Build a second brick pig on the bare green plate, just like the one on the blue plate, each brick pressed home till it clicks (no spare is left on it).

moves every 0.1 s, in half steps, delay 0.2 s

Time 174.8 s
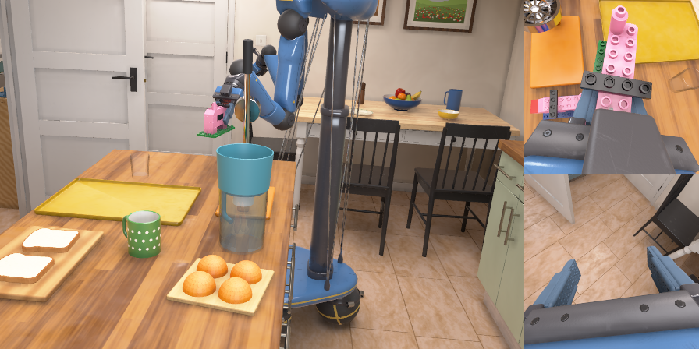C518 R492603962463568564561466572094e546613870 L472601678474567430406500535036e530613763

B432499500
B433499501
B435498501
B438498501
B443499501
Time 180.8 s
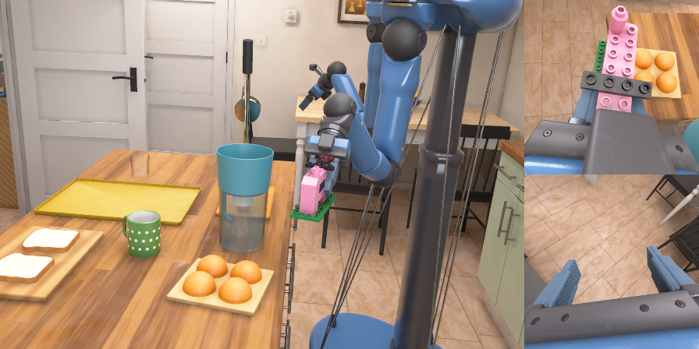C518 R553603799462567564560466572094e607613708 L535601515475567430406500534036e592613600

B504563500
B504562500
B504561500
B503561500
B503560500
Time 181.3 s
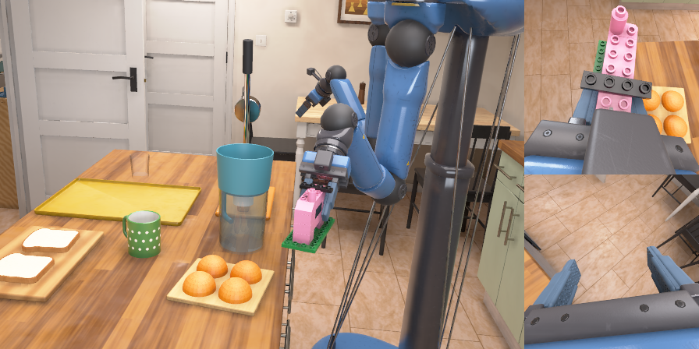C518 R548603764462567564560466572094e602613673 L530601480475567430406500534036e587613565

B504559500
B504558500
B504556500
B503555500
B503553500
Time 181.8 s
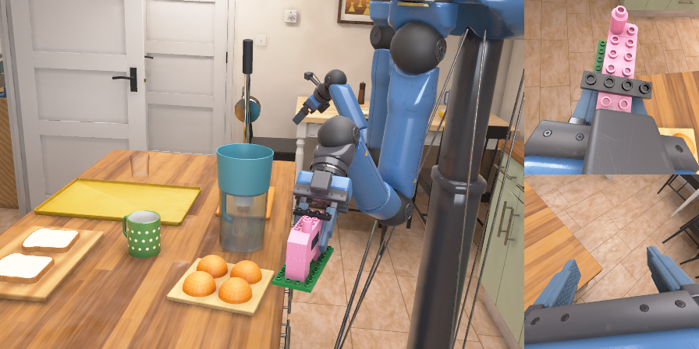C518 R543603731462567564560466572094e597613639 L525601446475567430406500534036e582613532

B503552500
B503550501
B503548501
B503545500
B503544500
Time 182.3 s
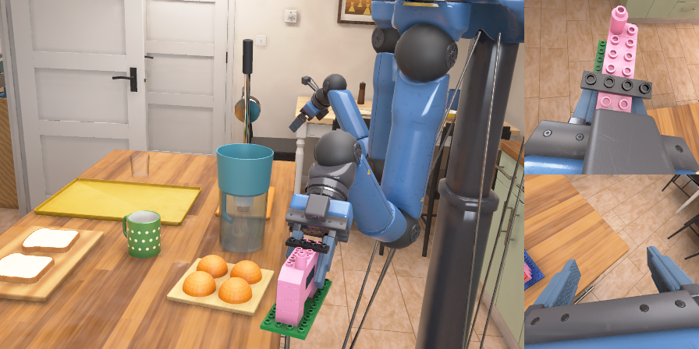C518 R538603701462567563560466572094e593613610 L521601417475567430406500534036e578613502

B503542500
B503539500
B502536500
B502535500
B502532500
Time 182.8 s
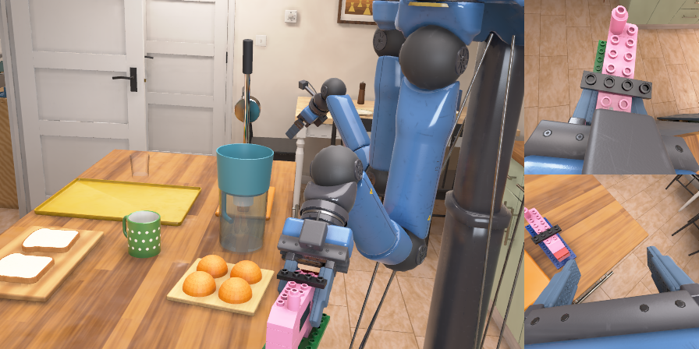C518 R535603677462567564560466572094e589613586 L517601393475567430406500534036e574613478

B502529500
B501527500
B501525500
B501521500
B502518500
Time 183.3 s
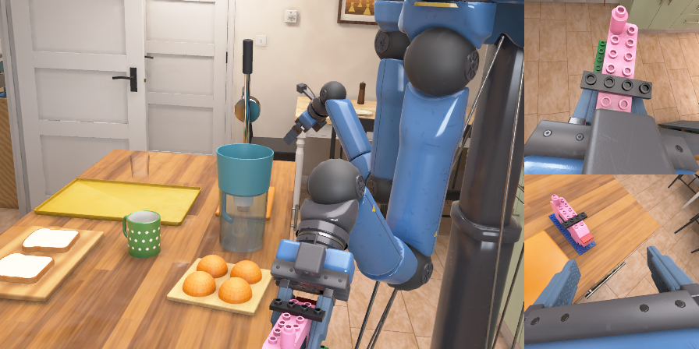C518 R532603660462567563560466572094e586613569 L515601376475567430406500534036e571613461

B501516500
B501513500
B501510500
B501507500
B500504500
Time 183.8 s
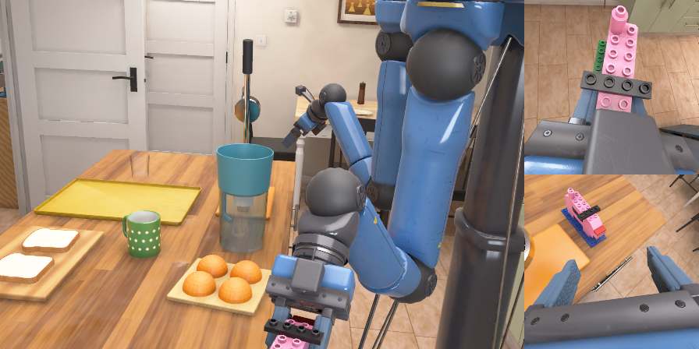C518 R531603650462567563560466572094e585613559 L513601366475567430406500534036e570613451

hold
hold
hold
hold
hold
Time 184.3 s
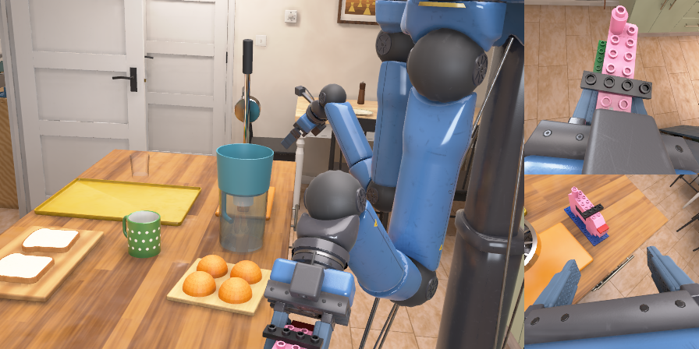C518 R530603648462567563560466572094e585613557 L513601364475567430406500534036e570613449

L478504526500518500500
L457510559500538500500
L445512580500550500500
L438514591500558500500
L435516595500560500500
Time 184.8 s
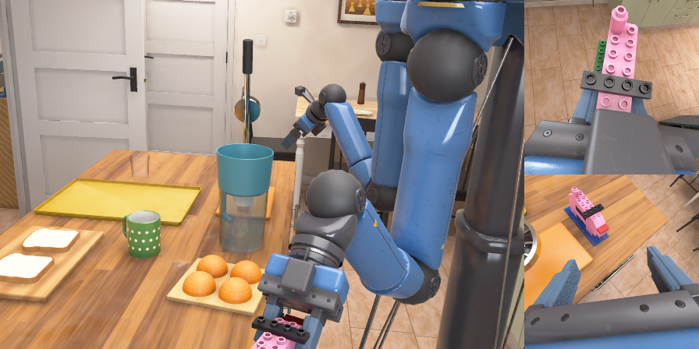C518 R530603648462567564560466572094e585613557 L508602370466567434412501547036e572613452

L435516595500560502500
L435518595502562502500
L437520595502562500500
L439520598500560500500
L439520598500560500500
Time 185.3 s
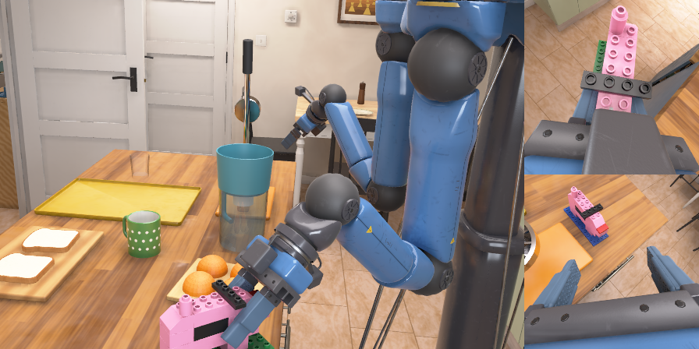C518 R530603648462567563560466572094e585613557 L491607396436567463450500587036e580613459

L441520598500562500500
L443522598500562500500
L445524597502560500500
L445526597502560500500
L448526595500562500500
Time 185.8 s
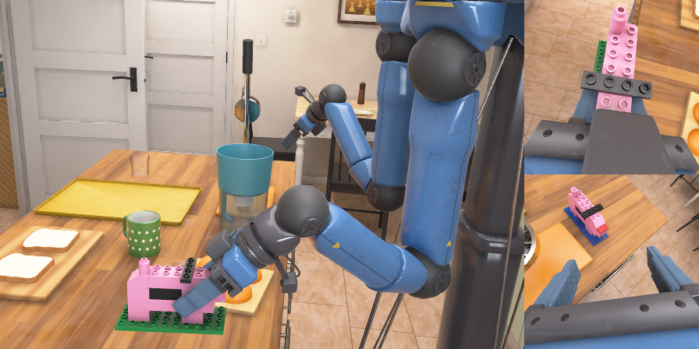C518 R530603648462567563560466572094e585613557 L474613423426567504506501600036e577613456

L450526594500562500500
L450528594500560500500
L452530592500560500500
L455532591502560500500
L455534591502560500500
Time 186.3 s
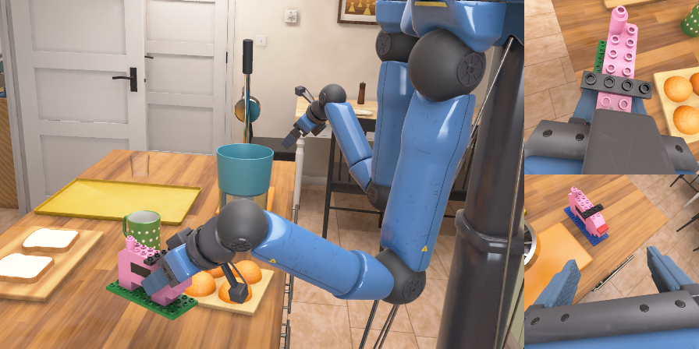C518 R530603648462567563560466572094e585613557 L460620449440567544559500581036e563613450

L455536589500560500500
L455536587500560500500
L456536583500560500500
L457536579500556500500
L466534564500546502500
